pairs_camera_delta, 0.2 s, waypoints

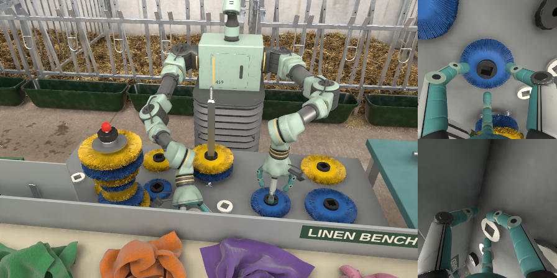R -51 293 970, 15 97 -19, 33 13 94, 52, tips 0 -28 147, 5 3 146, -59 34 148. L 213 170 1056, 0 82 57, -29 54 -79, 74, tips 0 45 147, 39 -22 147, -38 -23 146. Base. Camera 807, 0 -82 -57

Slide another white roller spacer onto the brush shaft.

R: position x=+0 y=+1 z=+1 rotation rx=+0.1 ry=+0.1 rz=-0.2 grip=+1 thumb thumb_x=+0 thumb_y=+0 thumb_z=+0 index index_x=+3 index_y=+5 index_z=+2 middle middle_x=+4 middle_y=-3 middle_z=+1 | L: position x=+0 y=+0 z=+0 rotation rx=+0.0 ry=+0.1 rz=-0.1 grip=+1 thumb thumb_x=+0 thumb_y=+0 thumb_z=+1 index index_x=+0 index_y=-1 index_z=+0 middle middle_x=+0 middle_y=+0 middle_z=+0 | base forward=+0 left=+0 turn_left=+0.0
